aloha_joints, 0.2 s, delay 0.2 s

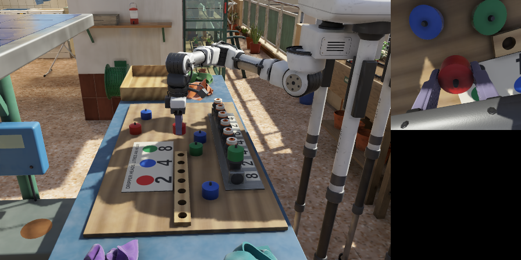R joints 45 95 -81 116 -82 96 -110, 665 97 77, 0 0 -100, -2 100 0, 45. Torso joints 583. Base. Camera 577 1125 548, 3 -91 -42, -100 -3 0
[0.789, 1.655, -1.416, 2.020, -1.430, 1.673, -1.921, 0.41, 0.583, 0.000, 0.000, 0.000]

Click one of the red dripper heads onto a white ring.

[0.680, 1.719, -1.335, 2.174, -1.311, 1.677, -1.639, 0.32, 0.583, 0.000, 0.000, 0.000]
